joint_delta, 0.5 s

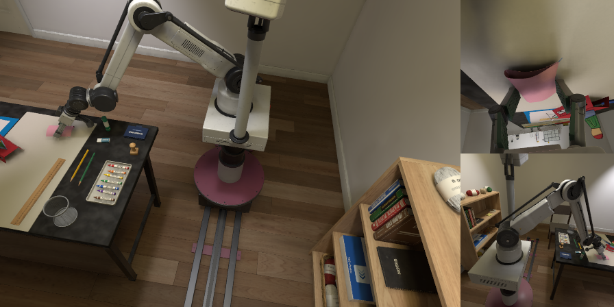R joints -20 52 148 -8 53 13, 815 255 18, 61 11 -79, -17 99 0, 60. Torso joints 266. Base. Camera -8 1027 1020, 1 -62 -79, -99 -13 9

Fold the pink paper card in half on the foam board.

R499461476501501501499 B500500500
